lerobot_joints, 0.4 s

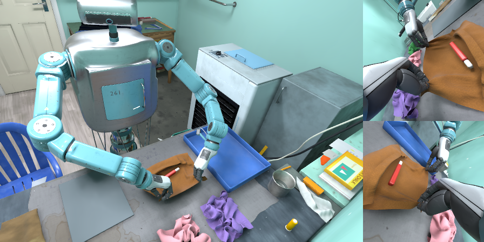R joints 81 21 -95 69 97 -39 -38, 569 -32 62, 11 0 -99, 25 97 3, 0, tips 16 44 123, 22 56 125, 4 54 124. L joints 51 34 -48 82 69 -59 -36, 566 160 63, 11 0 -99, -46 89 -5, 0, tips 15 -44 122, 19 -57 125, 4 -55 124. Torso joints 317. Base. Camera 945 -253 814, -62 46 -64, 53 84 9
{"right_j1.pos": 80.6, "right_j2.pos": 21.1, "right_j3.pos": -94.8, "right_j4.pos": 68.9, "right_j5.pos": 97.5, "right_j6.pos": -38.7, "right_j7.pos": -38.5, "right_grip.pos": 0, "right_thumb_x.pos": 15.8, "right_thumb_y.pos": 44.1, "right_thumb_z.pos": 122.7, "right_index_x.pos": 21.7, "right_index_y.pos": 56.1, "right_index_z.pos": 125.3, "right_middle_x.pos": 4.3, "right_middle_y.pos": 54.3, "right_middle_z.pos": 124.3, "left_j1.pos": 51.5, "left_j2.pos": 33.5, "left_j3.pos": -47.5, "left_j4.pos": 81.9, "left_j5.pos": 69.4, "left_j6.pos": -58.9, "left_j7.pos": -36.0, "left_grip.pos": 0, "left_thumb_x.pos": 14.9, "left_thumb_y.pos": -43.8, "left_thumb_z.pos": 122.3, "left_index_x.pos": 19.5, "left_index_y.pos": -56.9, "left_index_z.pos": 125.0, "left_middle_x.pos": 4.1, "left_middle_y.pos": -54.7, "left_middle_z.pos": 123.8, "t1.pos": 317.1, "forward.pos": 0.0, "left.pos": 0.0, "turn_left.pos": 0.0}

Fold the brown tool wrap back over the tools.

{"right_j1.pos": 85.2, "right_j2.pos": 26.1, "right_j3.pos": -99.7, "right_j4.pos": 82.3, "right_j5.pos": 85.4, "right_j6.pos": -33.5, "right_j7.pos": -20.4, "right_grip.pos": 0, "right_thumb_x.pos": 17.7, "right_thumb_y.pos": 65.1, "right_thumb_z.pos": 112.8, "right_index_x.pos": 19.8, "right_index_y.pos": 39.3, "right_index_z.pos": 118.2, "right_middle_x.pos": 4.4, "right_middle_y.pos": 48.9, "right_middle_z.pos": 121.7, "left_j1.pos": 49.8, "left_j2.pos": 37.3, "left_j3.pos": -46.8, "left_j4.pos": 91.0, "left_j5.pos": 67.1, "left_j6.pos": -58.7, "left_j7.pos": -32.5, "left_grip.pos": 0, "left_thumb_x.pos": 17.7, "left_thumb_y.pos": -62.5, "left_thumb_z.pos": 113.9, "left_index_x.pos": 19.6, "left_index_y.pos": -40.0, "left_index_z.pos": 117.9, "left_middle_x.pos": 4.5, "left_middle_y.pos": -49.0, "left_middle_z.pos": 120.9, "t1.pos": 317.3, "forward.pos": -0.2, "left.pos": 0.0, "turn_left.pos": 0.0}
